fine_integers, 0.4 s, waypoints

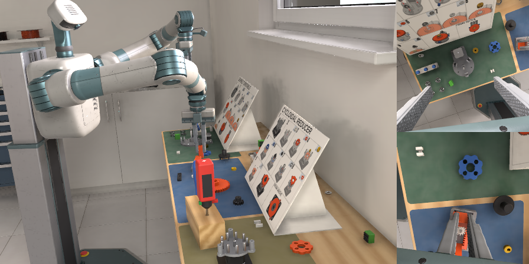R 547 43 60, 0 0 -100, 100 -2 0, 17. L 484 320 311, 0 -1 -100, 1 -100 1, 128. Base. Camera 716 -1596 606, -10 96 -28, 99 9 -6
54656,4323,5973,22465,21911,45,1689,48419,32049,31133,31365,148,24,12800,0,0,0

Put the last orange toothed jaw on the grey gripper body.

54696,4144,5977,22458,21916,35,1088,48458,32075,31108,31429,18,-21,12800,1,20,-3
